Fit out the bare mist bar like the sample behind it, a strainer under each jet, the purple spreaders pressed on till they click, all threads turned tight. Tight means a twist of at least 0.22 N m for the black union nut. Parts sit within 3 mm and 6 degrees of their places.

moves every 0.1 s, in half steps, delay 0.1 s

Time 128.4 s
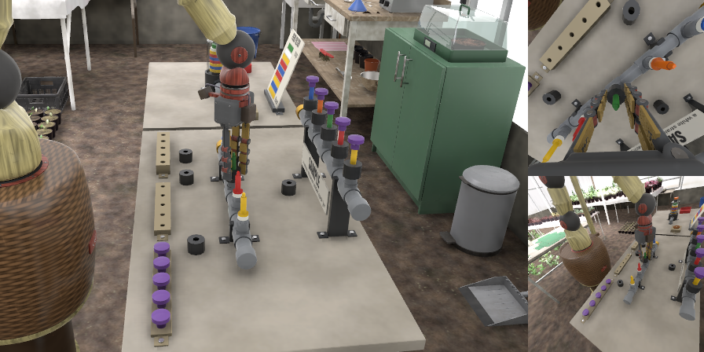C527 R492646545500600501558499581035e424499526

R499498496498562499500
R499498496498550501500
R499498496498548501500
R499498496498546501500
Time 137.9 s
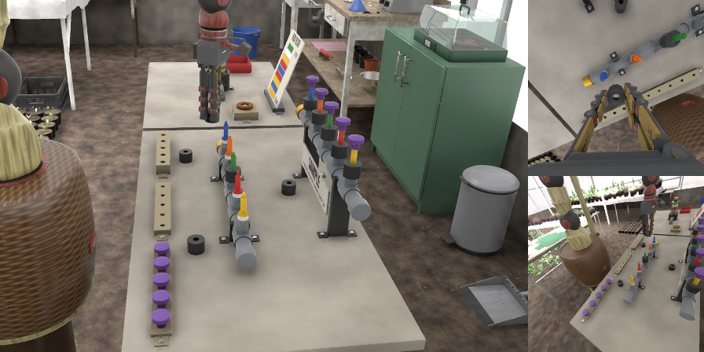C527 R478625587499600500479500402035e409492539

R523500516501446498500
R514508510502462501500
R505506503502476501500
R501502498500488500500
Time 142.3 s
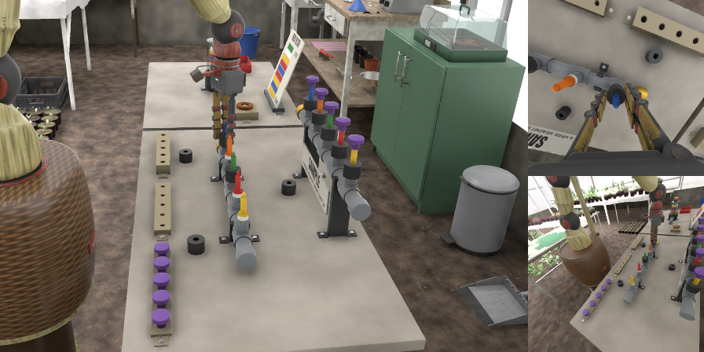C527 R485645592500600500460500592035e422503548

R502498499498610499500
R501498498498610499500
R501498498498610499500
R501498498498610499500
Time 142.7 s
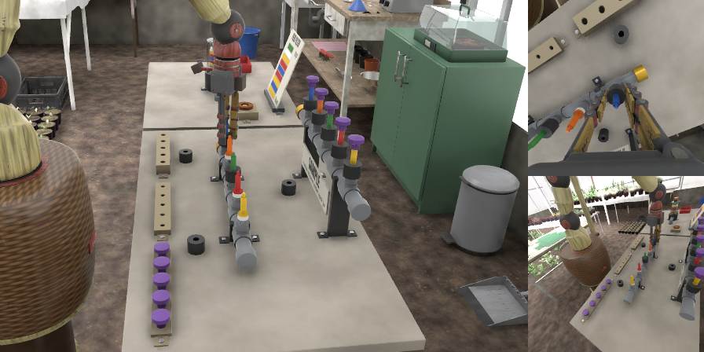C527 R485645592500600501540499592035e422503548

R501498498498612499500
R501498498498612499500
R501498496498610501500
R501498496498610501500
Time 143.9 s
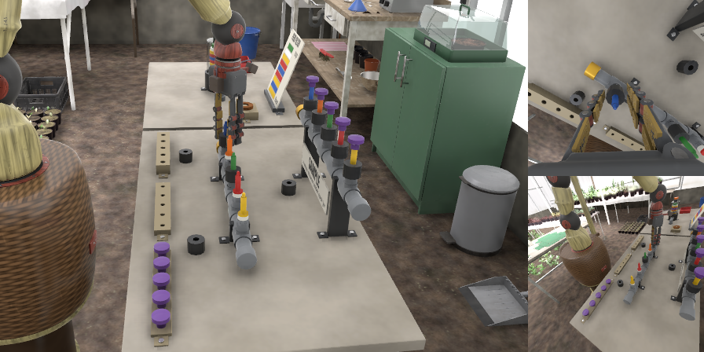C527 R485645592500600500571500430046e422503548

hold
hold
hold
hold
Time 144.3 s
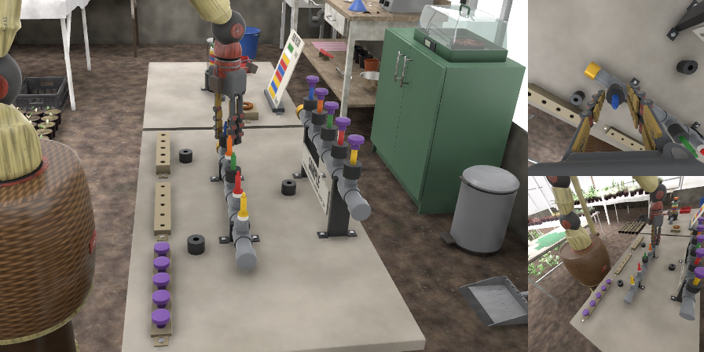C527 R485645592500600500571500430046e423503548

R496496499500454500500
R498496499500406500500
R499496498500388500500
R499498498502388501500
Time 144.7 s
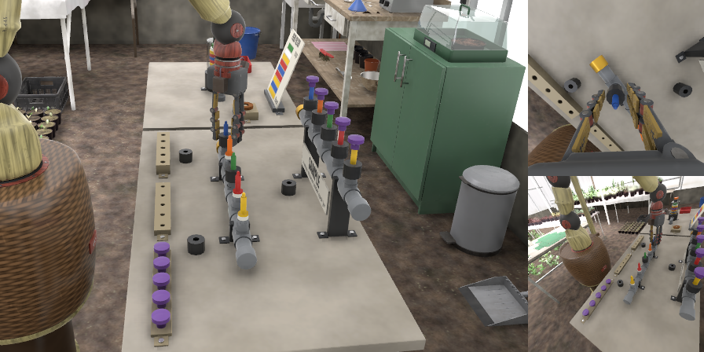C527 R485645592500600499594500467046e422503549

R497498497502388501500
R499496498502388501500
R499496498502388501500
R499496498500388500500
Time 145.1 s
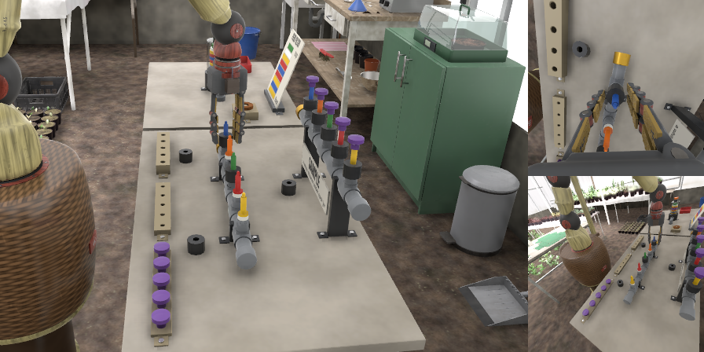C527 R485645592500600500588500548046e422503548

R497496497500388500500
R498496499502388501500
R498496499502388501500
R499496498502388501500
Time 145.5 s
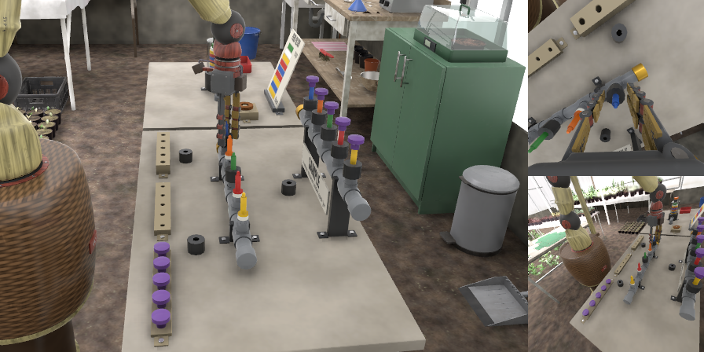C527 R485645592500600500524500597046e422503548

R499496498500388500500
R499498498500388500500
R499498498502388501500
R499496498502388501500
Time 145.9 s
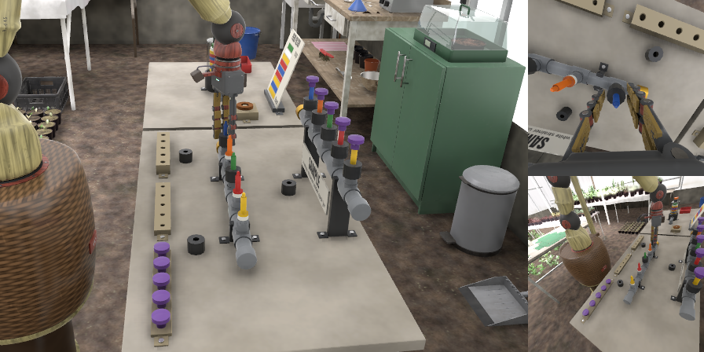C527 R485645592500600500444500583046e422503549

R497496497502388501500
R497496497500388500500
R499496498501388498500
R498496499502388499500
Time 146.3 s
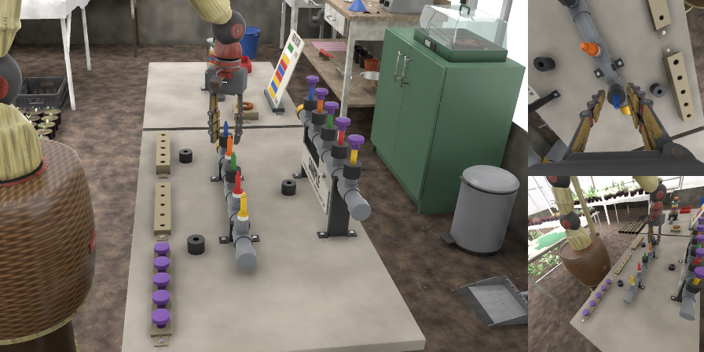C527 R485645592500600500401500514046e423503548

R498496499502388501500
R499496498500388500500
R499496498500388500500
R497498497502388501500
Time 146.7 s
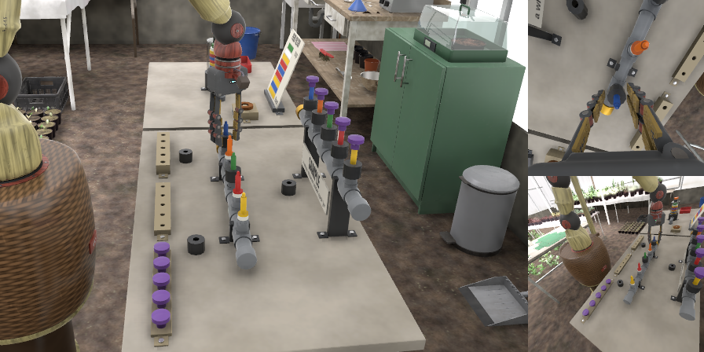C527 R485645592500600500423500436046e422503548

R499496498502388501500
R499496498500388500482
R498496499500396500500
R496498499502412501500
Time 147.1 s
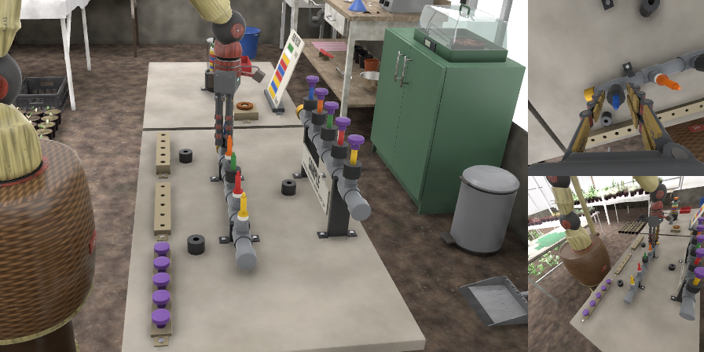C527 R485645592500600499495499400046e422503548

R497496497502446501500
hold
R499496498
hold
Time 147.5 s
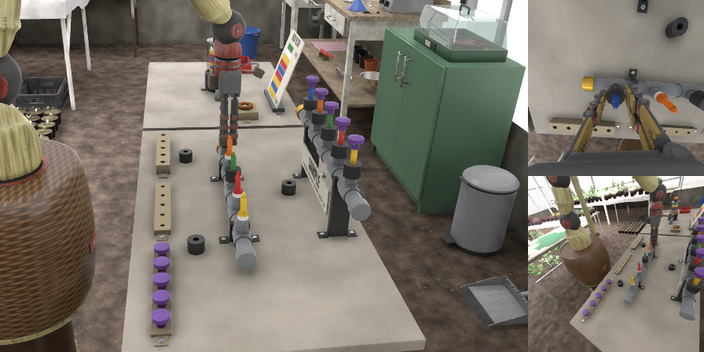C527 R485645592500600500527500404036e422503548

hold
hold
R499496498500546500500
R499498498498592499490
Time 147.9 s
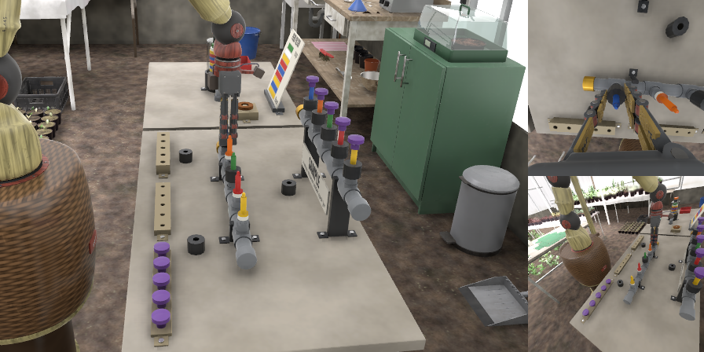C527 R485645592499600500524500403035e422503548

R499498498498610499500
R499498498498610499500
R499496498498610499500
R499496498498610499500
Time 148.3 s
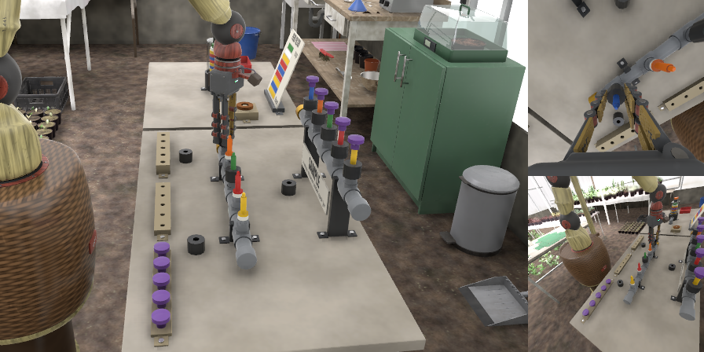C527 R485645592500600501446501416035e422503548

R499496498498610499500
R499496498498612501500
R499496498498612501500
R499496498498610501500
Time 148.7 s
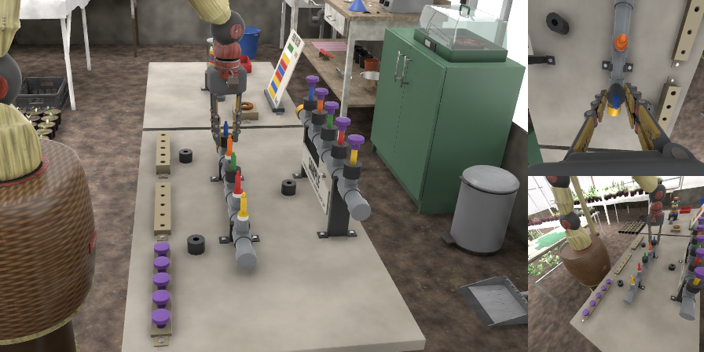C527 R485645592500600501402501482035e422503548

R498496499498610501500
R498496499499612502500
R498496499500612500500
R500496500500610500500
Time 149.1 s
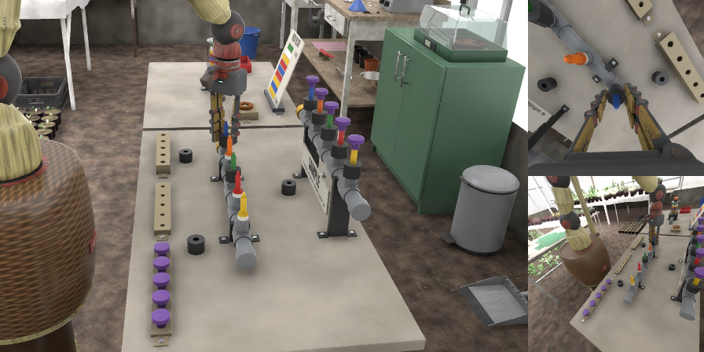C527 R485645592500600500420500560035e422503548

R500496500500610500500
R500496500500612500500
R500496500500612500500
R501496498498612499500
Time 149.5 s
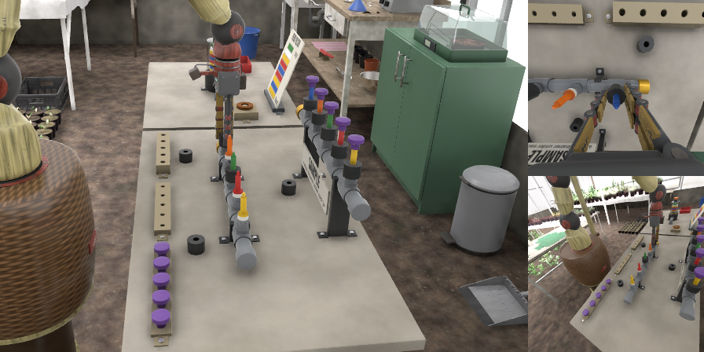C527 R485645592500600500490500599035e422503548

R501496498498610499500
R501496498498610499500
R501496498498612499500
R501496498498612499500
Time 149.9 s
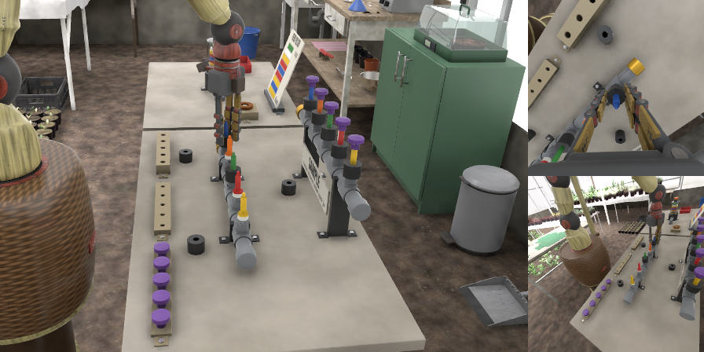C527 R485645592500600501566499575035e422503548

R501496498498610499500
R501496498498610501500
R501496498498612501500
R501496498498612501511
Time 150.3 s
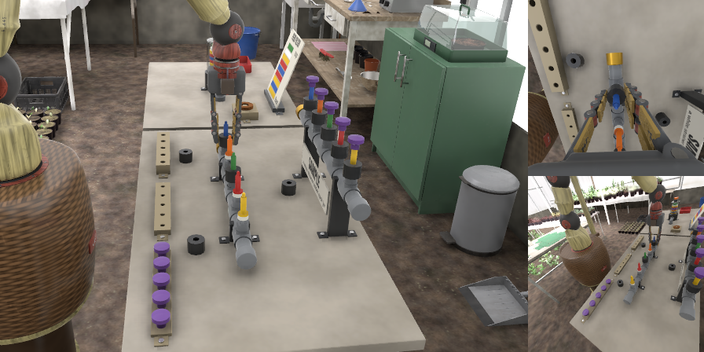C527 R485646592501600501600499503035e422503548

R501496498498610501500
R501496498498604501500
R501496498500566500500
R499496498500524500500
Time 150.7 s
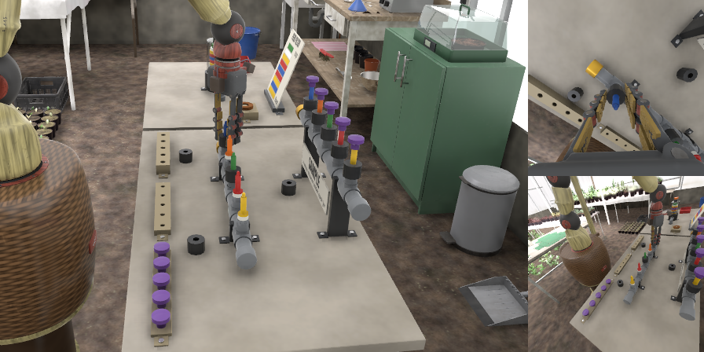C527 R485645592500600500574500433040e423503549

hold
hold
hold
hold
R499498498500454500500
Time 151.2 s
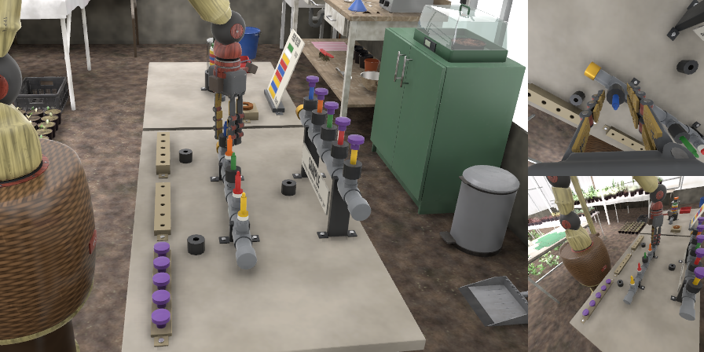C527 R485645592500600500571500430046e423503549

R499496498502408501500
R499496498502388501500
R499496498502388501500
R497496497500388500500
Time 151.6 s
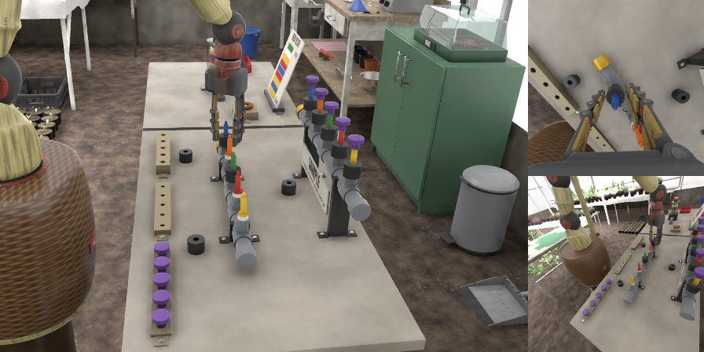C527 R485645592500600500597500476046e423503549

R497496497500388500500
R499496498502388501500
R499498498502388501500
R499498498502388501500
